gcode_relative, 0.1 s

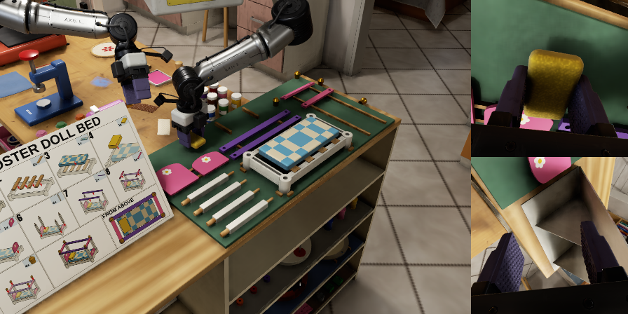R 409 -271 201, 61 0 -79, 76 29 58, 60. L 422 -140 48, 0 0 -100, -50 87 0, 43. Base. Camera 1442 -395 817, -73 28 -63, 35 94 1

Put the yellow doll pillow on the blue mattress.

T2 G91 G1 X11.1 Y11.8 Z13.4 A-0.1 B-0.1 C-0.5 S32.8
